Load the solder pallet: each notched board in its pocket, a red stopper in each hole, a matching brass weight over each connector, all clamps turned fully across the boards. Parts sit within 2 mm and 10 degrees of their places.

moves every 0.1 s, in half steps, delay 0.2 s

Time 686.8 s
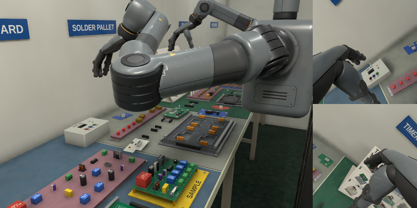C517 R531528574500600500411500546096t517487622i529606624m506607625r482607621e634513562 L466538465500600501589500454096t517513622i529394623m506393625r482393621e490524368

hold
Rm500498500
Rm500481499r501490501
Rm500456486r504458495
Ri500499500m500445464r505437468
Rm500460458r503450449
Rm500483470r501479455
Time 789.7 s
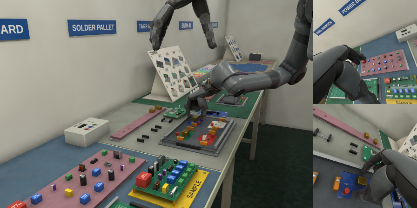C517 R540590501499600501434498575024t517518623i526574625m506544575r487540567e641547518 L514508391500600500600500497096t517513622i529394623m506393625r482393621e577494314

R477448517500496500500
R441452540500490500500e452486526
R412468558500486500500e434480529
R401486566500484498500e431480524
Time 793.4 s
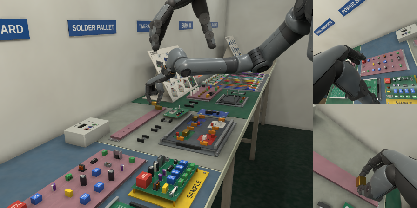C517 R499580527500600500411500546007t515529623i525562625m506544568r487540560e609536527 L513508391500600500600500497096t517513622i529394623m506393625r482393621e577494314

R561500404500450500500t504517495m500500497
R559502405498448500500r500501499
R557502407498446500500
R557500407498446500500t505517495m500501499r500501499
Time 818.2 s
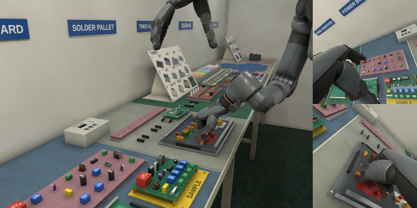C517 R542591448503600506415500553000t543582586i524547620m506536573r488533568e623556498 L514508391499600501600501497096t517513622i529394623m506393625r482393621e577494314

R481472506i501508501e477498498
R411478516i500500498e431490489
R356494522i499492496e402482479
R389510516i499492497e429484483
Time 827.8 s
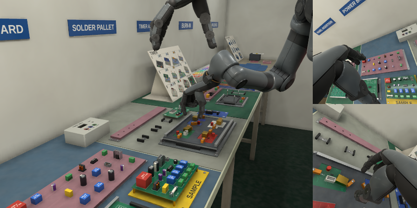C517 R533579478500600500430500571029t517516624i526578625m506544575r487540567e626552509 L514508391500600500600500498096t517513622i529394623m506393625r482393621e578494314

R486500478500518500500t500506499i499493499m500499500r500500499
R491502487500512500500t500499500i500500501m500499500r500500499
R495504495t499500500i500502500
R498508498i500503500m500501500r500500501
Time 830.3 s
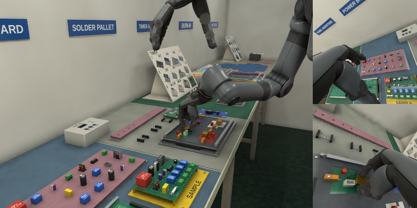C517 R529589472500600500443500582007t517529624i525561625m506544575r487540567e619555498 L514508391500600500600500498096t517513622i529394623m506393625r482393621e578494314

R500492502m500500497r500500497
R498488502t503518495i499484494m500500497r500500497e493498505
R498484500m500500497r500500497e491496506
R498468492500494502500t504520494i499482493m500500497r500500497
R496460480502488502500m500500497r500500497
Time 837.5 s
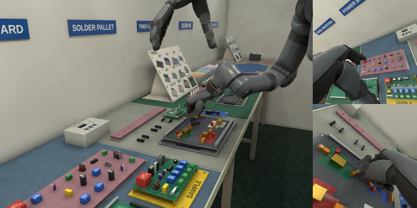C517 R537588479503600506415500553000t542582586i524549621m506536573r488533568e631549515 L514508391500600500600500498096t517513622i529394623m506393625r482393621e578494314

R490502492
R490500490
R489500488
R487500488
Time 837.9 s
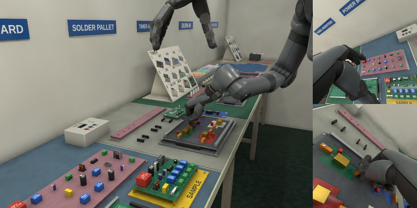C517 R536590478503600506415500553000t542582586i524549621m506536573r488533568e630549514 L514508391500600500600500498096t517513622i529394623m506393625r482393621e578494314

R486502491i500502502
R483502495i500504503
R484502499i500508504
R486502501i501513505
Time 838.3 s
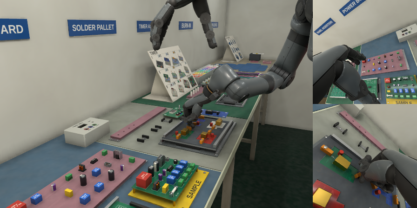C517 R534590477503600506415499553000t542582586i523546619m506536573r488533568e627550512 L514508391499600500600501498096t517513622i529394623m506393625r482393621e577494314

R492502500t501500500i501512504
R505500495e501498506
R517500495i501513505
R525502515i501515506
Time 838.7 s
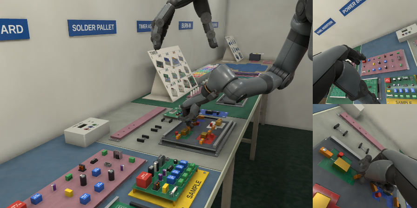C517 R532590476503600506415499553000t542582585i523543618m506536573r488533568e626550512 L514508391499600500600501498096t517513622i529394623m506393625r482393621e578494314

R530504539500500498500
R527502544i500502501
R520502539i499490496
R510502529i499486494
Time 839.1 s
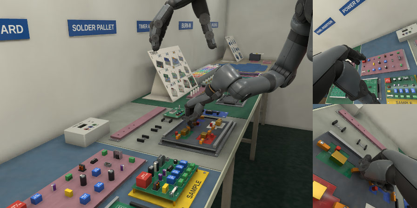C517 R536590478503600506415500553000t543582585i524557624m506536573r488533568e631549516 L513508391500600500600500498096t517513622i529394623m506393625r482393621e578494314

R505502524 L498500500
R502500520
R501500516
R501502514
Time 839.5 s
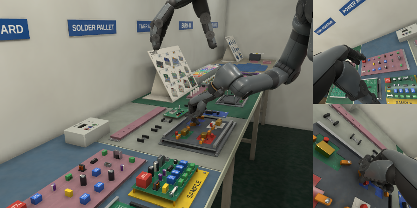C517 R540590485504600506415500552000t543582585i523545619m506536573r488533568e636546519 L514508391500600500600500498096t517513622i529394623m506393625r482393621e578494314

R498502513
R492502512
R488500511
R491500506
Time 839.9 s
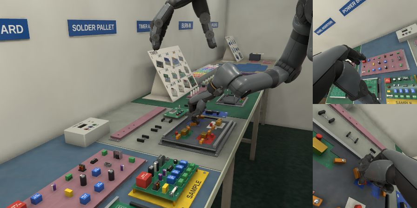C517 R540590489504600506415500553000t543582585i523544618m506536573r488533568e637546520 L514508391500600500600500498096t517513622i529394623m506393625r482393621e577494315

hold
hold
hold
R502498500
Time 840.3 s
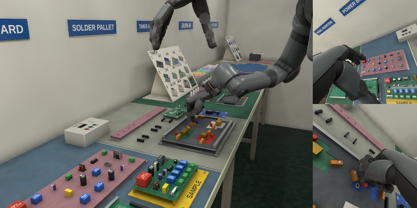C517 R539591491504600506415500553000t543582585i523543618m506536573r488533568e636545521 L514508391500600500600500498096t517513622i529394623m506393625r482393621e577494315

R504494501
R504486501e500494508
R504478499
R510472488
R521472471
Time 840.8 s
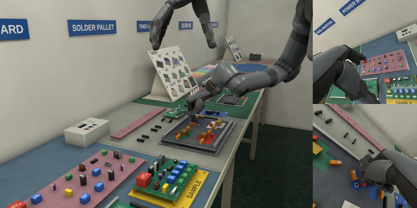C517 R539590491504600506415500553000t543582585i523544618m506536573r488533568e636545522 L513508391500600500600500498096t517513622i529394623m506393625r482393621e577494315

R540482445
R554494424
R547504429
R533512449e502510481
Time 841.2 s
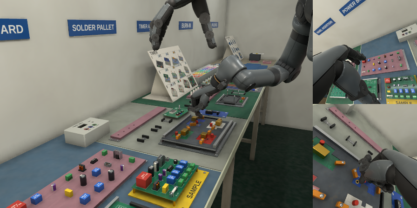C517 R542584486504600506415500553000t543582585i523544618m506536573r488533568e637546520 L513508391500600500600500498096t517513622i529394623m506393625r482393621e577494314

R515518475
R503516493
R500510500
hold
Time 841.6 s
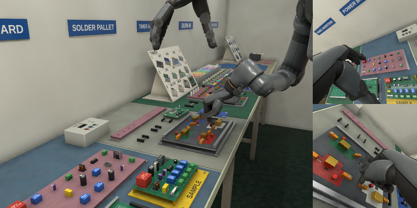C517 R552585472503600506415500553000t543582585i523544618m506536573r488533568e639548515 L514508391500600500600500498096t517513622i529394623m506393625r482393621e577494314

hold
hold
R496508503
R495518503 L500500500
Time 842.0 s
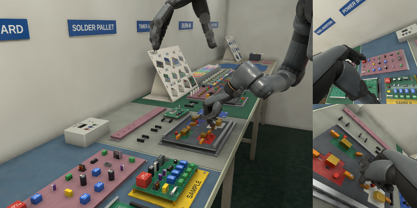C517 R552587472504600506415500553000t543582585i523544618m506536573r488533568e639549515 L514508391500600500600500498096t517513622i529394623m506393625r482393621e577494314

R496518503
R500514502
R503510505
R504504507
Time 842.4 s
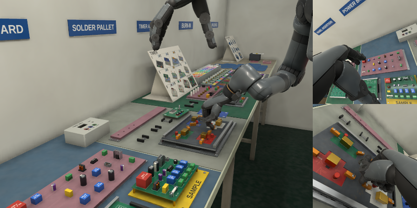C517 R551590473504600506415500553000t543582585i523544618m506536573r488533568e639549515 L513508391500600500600500498096t517513622i529394623m506393625r482393621e577494314

R504500509
R504500509
R504500509
R504500509
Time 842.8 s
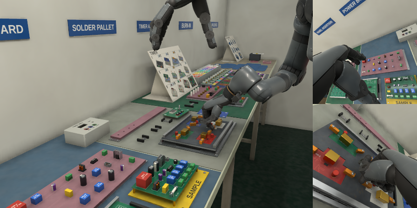C517 R552591474504600506415500553000t543582585i523544618m506536573r488533568e641548516 L514508391500600500600500498096t517513622i529394623m506393625r482393621e577494314

R504500509
R504500509
R504500507
R503500505
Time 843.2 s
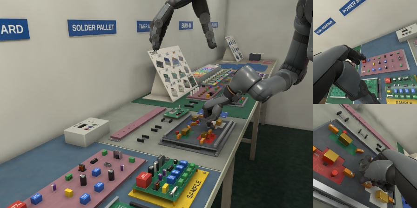C517 R552591476504600506415500553000t543582585i523544618m506536573r488533568e642547517 L514508391500600500600500498096t517513622i529394623m506393625r482393621e578494314

R503500504
R503502505
hold
hold
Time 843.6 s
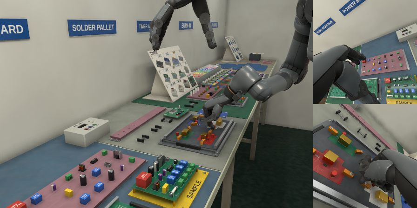C517 R553591477504600506415500552000t543582585i523544618m506536573r488533568e643547518 L513508391500600500600500498096t517513622i529394623m506393625r482393621e578494314

hold
hold
hold
hold
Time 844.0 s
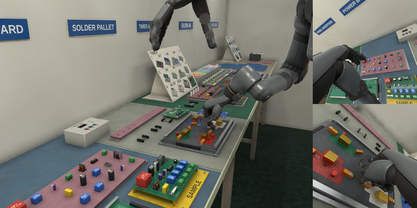C517 R553591477504600506415500552000t543582585i523544618m506536573r488533568e643546518 L513508391500600501600500498096t517513622i529394623m506393625r482393621e578494314

hold
R500502498
R496500493
R496490493
R497478496
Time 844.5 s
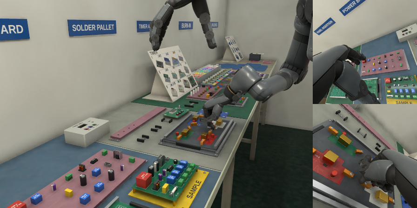C517 R553591476504600506415500553000t543582585i523544618m506536573r488533568e643547518 L513508391500600500600500498096t517513622i529394623m506393625r482393621e577494314

R500460500498500500500e493496507
R497446505496500503500
R486452521493500505500
R478468535491500506500
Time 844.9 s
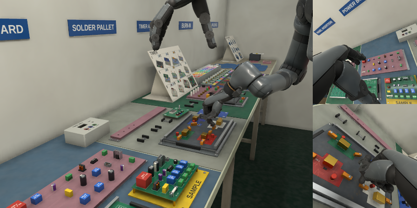C517 R552588476504600506415500553000t543582585i523544618m506536573r488533568e641547518 L513508391500600500600500498096t517513622i529394623m506393625r482393621e577494315

R485484525493500504500
hold
hold
hold
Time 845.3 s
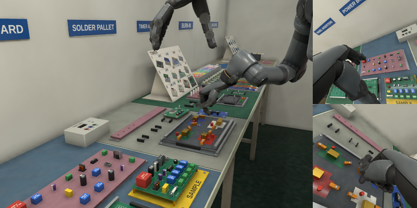C517 R549579481500600500415500553000t543582585i523544618m506536573r488533568e642545520 L514508391500600500600500498096t517513622i529394623m506393625r482393621e577494314

hold
R500500502t499486518i501518506m500506501r499507498
Rt479448537i502523506
Rt479440534i502524505m500505501r500505500
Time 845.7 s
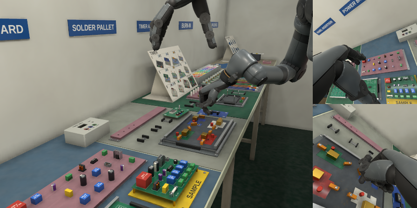C517 R549579481500600500415500553000t543582585i523544618m506536573r488533568e642545520 L514508391500600500600500498096t517513622i529394623m506393625r482393621e577494314

Rt481448518i502521502m500503502r500502501
Rt488465505i502521501m500502501
Rt492473501i502522500
Rt495477500i502519500
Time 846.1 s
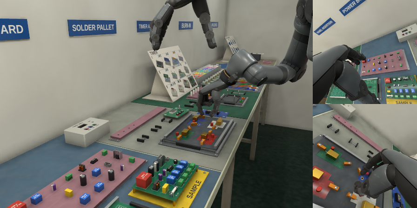C517 R549579481500600500415500553016t525525623i526572625m506543574r487540567e643545521 L514508391500600500600500498096t517513622i529394623m506393625r482393621e577494314

Ri502518499
Rt499488497i501511498
Rt500493498
Ri500503500
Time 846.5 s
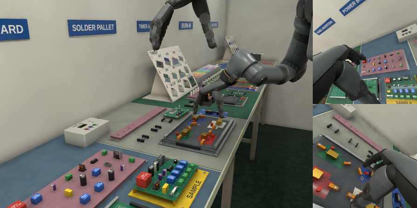C517 R549579481500600500415500553061t517494624i528599625m506544575r487540567e643545521 L514508391500600500600500498096t517513622i529394623m506393625r482393621e577494314

hold
Rt500510502i499490502
R498500502t500511502i499488502
R495502507500502500500t500511501i499490500
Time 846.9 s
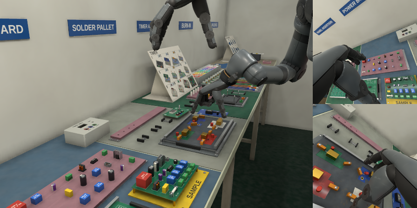C517 R549579481500600500415500553071t517487622i529606624m506544575r487540567e643545521 L514508391500600500600500498096t517513622i529394623m506393625r482393621e577494314

R492502512t500511500i500496498
R489502514t500510500
R485502519500502500500t500511500i500495499
R484502524t500511500i499490500
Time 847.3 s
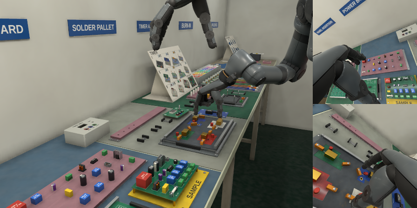C517 R548579482500600500415500553049t517501624i527590626m506544575r487540567e642545521 L514508391500600500600500498096t517513622i529394623m506393625r482393621e577494314

R485502525500502500500t500510500i499488500
R483502526500504500500t500509500i499489500
R481502528t500507500i499488500e492494510
R483504526500502502500t500506500i499488500e492492512
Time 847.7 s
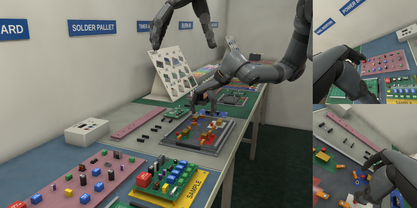C517 R544580487500600500416501555031t517515624i527580625m506544575r487540567e641544522 L514508391500600500600500498096t517513622i529394623m506393625r482393621e577494314

R485504525t500508500i500494500
R486502523502502500500t500501499i500497499
R487502519t501512497i499486496m500500499r500500498
R491502514500502500500t500503500i500498500m500500501r500499500
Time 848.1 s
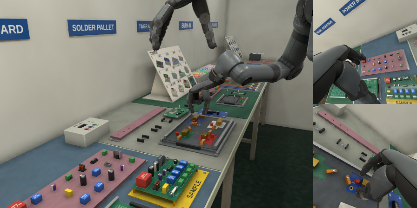C517 R541581493500600500417500556016t517523624i525567625m506544575r487540567e640543524 L513508391500600500600500498096t517513622i529394623m506393625r482393621e577494314

R494500509t500509498i499493498m500500499r500500499
R497502505t499496501i500505502m500500501r500500501
R498506502t499498501
R500510500t500497501
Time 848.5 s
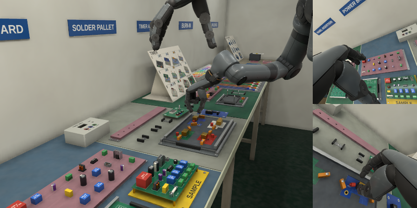C517 R538581496500600500418500557005t517530623i525561624m506544575r487540566e639543524 L513508391500600500600500498096t517513622i529394623m506393625r482393621e577494314

R500512500i500502500
R500514500
R500514500
R500514500
